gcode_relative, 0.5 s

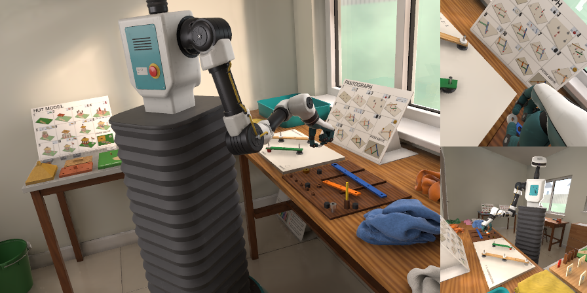R 419 -335 86, -3 2 -100, 92 -40 -4, 6, tips 18 31 107, 19 61 108, 6 43 69, -10 41 61, -21 40 56. Base. Camera -890 -909 634, 73 60 -34, 60 -79 -12

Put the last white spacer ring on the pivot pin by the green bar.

G91 G1 X0.2 Y0.1 Z-0.5 A0.0 B0.0 C0.0 S3.2
M100 (base) 0.0 0.0 13.1
